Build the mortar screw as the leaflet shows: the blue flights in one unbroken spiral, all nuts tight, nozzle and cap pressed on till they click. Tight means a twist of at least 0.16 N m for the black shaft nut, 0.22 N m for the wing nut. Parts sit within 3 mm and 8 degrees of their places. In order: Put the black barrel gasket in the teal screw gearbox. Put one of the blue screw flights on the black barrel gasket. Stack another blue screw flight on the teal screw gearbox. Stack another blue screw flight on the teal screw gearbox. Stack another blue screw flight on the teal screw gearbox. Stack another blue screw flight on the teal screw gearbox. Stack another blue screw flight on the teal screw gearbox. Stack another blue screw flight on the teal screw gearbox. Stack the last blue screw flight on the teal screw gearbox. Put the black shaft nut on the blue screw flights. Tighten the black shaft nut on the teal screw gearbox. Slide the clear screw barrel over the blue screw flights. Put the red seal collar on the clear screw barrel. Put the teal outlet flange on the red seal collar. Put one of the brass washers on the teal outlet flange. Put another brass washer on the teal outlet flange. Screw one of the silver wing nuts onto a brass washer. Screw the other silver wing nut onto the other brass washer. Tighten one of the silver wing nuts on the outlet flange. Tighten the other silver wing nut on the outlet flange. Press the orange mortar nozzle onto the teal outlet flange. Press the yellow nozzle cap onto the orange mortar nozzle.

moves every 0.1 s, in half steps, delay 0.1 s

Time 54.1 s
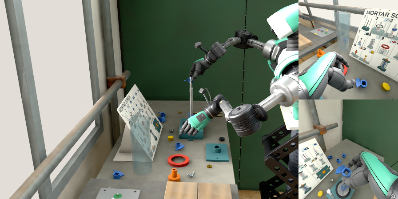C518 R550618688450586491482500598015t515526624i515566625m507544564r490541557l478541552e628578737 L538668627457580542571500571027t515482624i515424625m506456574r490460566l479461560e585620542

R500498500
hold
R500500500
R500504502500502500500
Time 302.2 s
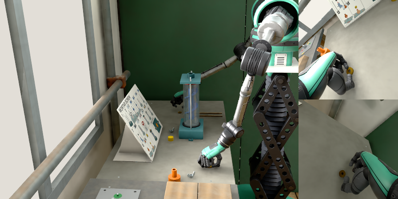C518 R537688767498600500412498547020t517523606i517572607m506543574r490540566l479539560e636602761 L562698590500600499600500504008t518470606i518438608m506456569r490460561l479460555e599571566

L496446509500502500500
L493422522500506500500
L491404539500510500500i501507497m500500497r500499498l500499498
L486394555500514500500
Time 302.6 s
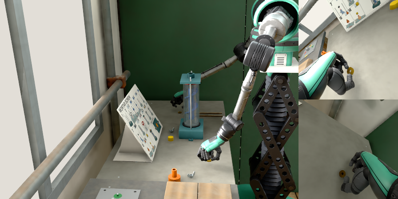C518 R537688767498600500412498547020t517523606i517572607m506543574r490540566l479539560e636602761 L561686593500600499600500501008t518470607i518438608m506456566r490459558l479460553e603561559

L484392563500516500500
L483390568502518500500i501506497m500499499r499499499l500499499
L481392570501518498500
L482392572500520498500
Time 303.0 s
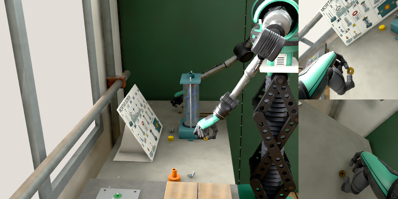C518 R537688767498600500412498547020t517523606i517572607m506543574r490540566l479539560e636602761 L558667605500600499600500492008t518470607i518438608m506456563r490458557l478459551e608553555

L482394574500520500500
L482394574502520500500
L483396576502522500500
L485398577500522500500
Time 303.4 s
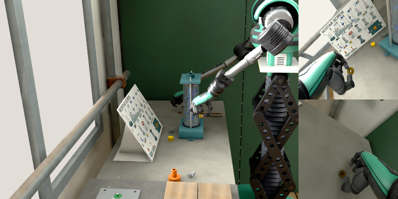C518 R537688767498600500412498547020t517523606i517572607m506543574r490540566l479539560e636602761 L554642622501600500597499476008t518470607i518438608m506455563r490458556l478458551e611547553

L488400581500524500500
L489402585500526500500
L495412592500532498500e451492518
L503426600500540498500e436486527
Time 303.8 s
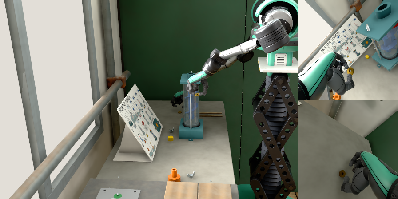C518 R537688767498600500412498547020t517523606i517572607m506543574r490540566l479539560e636602761 L552622639501600499591499459008t518470607i518438608m506455563r490458556l478458551e605546555

L504444608500548500500
L501466613502554500500
L489478603502550500500
L471476581502538500500
